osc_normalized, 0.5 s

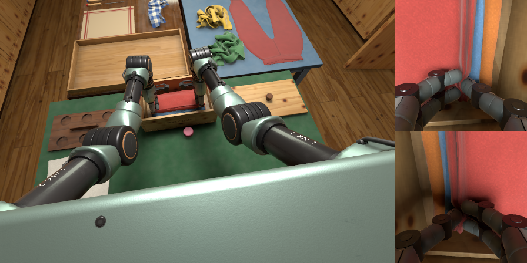R 574 -91 61, -12 0 -99, 99 1 -12, 0, tips 0 -7 146, 12 8 147, -12 9 147. L 571 114 60, -12 -1 -99, -99 -1 12, 0, tips 0 8 145, 12 -7 145, -12 -7 146. Base. Camera 114 -9 770, 41 -6 -91, -15 -99 0

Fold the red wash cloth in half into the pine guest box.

[-0.002, -0.002, -0.003, 0.000, 0.000, 0.000, 0.52, 0.000, -0.272, 0.082, 0.000, 0.230, 0.057, 0.000, 0.227, 0.050, -0.004, -0.001, -0.004, 0.000, 0.000, 0.000, 0.51, 0.000, 0.257, 0.073, 0.000, -0.214, 0.047, 0.000, -0.227, 0.050, 0.000, 0.000, 0.000]
